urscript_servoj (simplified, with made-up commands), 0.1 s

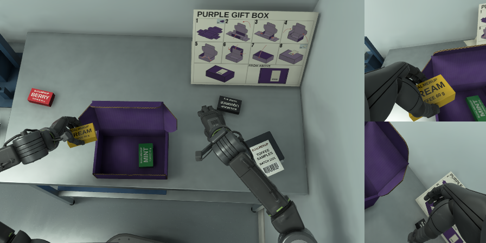R joints 119 53 -103 107 89 -52 28, 557 -152 1072, 15 8 -99, 85 50 17, 70, tips 13 -2 104, 18 80 105, 4 81 105, -10 81 102, -23 81 89. L joints 147 69 -120 129 92 -71 99, 445 213 1087, 9 -50 -86, -87 -46 18, 45, tips 13 -9 104, 18 -66 105, 3 -66 105, -10 -66 102, -22 -65 92. Torso joints 639. Base. Camera 166 -161 2160, 34 7 -94, 22 -98 1
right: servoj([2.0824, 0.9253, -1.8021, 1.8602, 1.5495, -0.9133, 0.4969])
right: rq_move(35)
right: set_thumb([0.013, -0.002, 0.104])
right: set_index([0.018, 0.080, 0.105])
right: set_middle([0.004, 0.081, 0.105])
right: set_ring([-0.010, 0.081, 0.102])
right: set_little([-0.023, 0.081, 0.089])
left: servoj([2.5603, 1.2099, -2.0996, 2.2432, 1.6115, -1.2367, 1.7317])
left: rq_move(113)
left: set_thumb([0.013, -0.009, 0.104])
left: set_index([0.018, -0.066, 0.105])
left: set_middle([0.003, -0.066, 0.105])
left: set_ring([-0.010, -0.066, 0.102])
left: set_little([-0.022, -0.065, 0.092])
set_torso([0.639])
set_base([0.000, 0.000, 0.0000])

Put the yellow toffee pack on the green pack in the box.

right: servoj([2.0827, 0.9254, -1.8015, 1.8595, 1.5510, -0.9136, 0.4958])
right: rq_move(34)
right: set_little([-0.023, 0.082, 0.089])
left: servoj([2.4672, 1.0470, -2.1224, 2.3144, 1.4648, -1.0567, 1.9014])
left: rq_move(159)
left: set_thumb([0.012, -0.031, 0.101])
left: set_index([0.018, -0.054, 0.103])
left: set_middle([0.003, -0.060, 0.104])
left: set_ring([-0.011, -0.063, 0.102])
left: set_little([-0.022, -0.063, 0.092])
set_base([0.000, 0.000, 0.0001])
